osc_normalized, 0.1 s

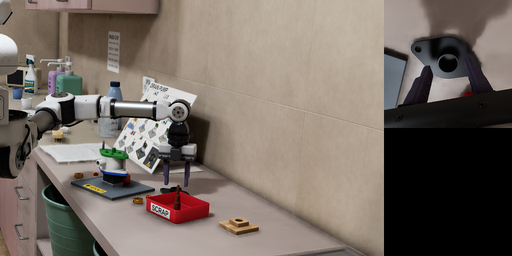R 790 78 957, 1 0 -100, 77 -63 1, 51. Base. Camera -60 -1390 1434, 51 84 -18, 86 -51 6

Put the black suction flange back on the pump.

[0.000, 0.007, -0.034, 0.000, 0.000, 0.000, 0.07, 0.000, 0.000, 0.000]
